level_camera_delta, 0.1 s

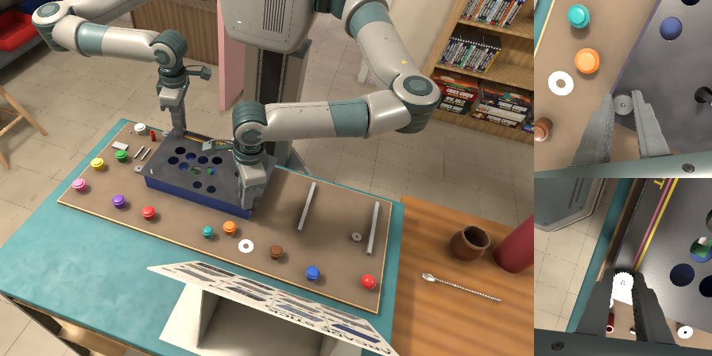R -195 741 780, 0 100 0, -9 0 -100, 22. L 5 741 536, 0 100 0, -30 0 96, 22. Base. Camera 825, 6 77 63, 100 -8 0

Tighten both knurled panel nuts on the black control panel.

R500501500500455500515 L500501500500456500515 B500500500
